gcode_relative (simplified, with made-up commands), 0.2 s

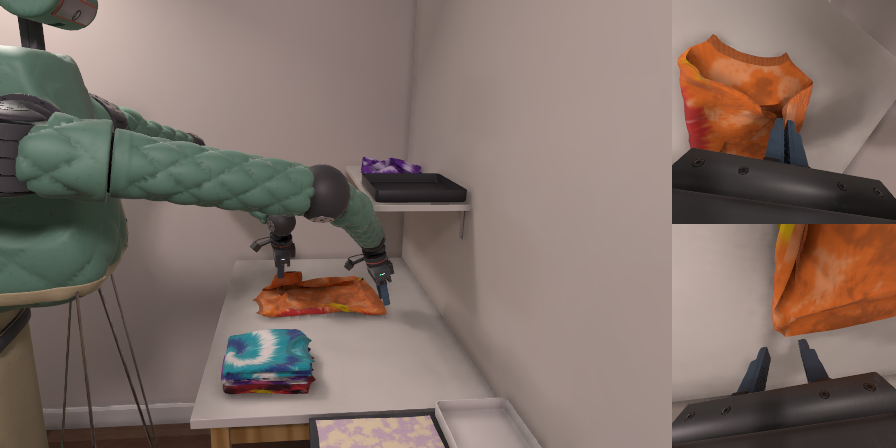R 861 297 840, 24 0 -97, 0 100 0, 40. L 550 456 877, 0 33 -94, -3 94 33, 3. Base. Camera 442 -1033 1472, 19 94 -27, 98 -19 2

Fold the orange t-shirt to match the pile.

T1 G91 G1 X0.0 Y-0.3 Z0.4
T2 G91 G1 X-0.4 Y-20.8 Z-15.4 A2.1 B-0.1 C0.0 S6.1
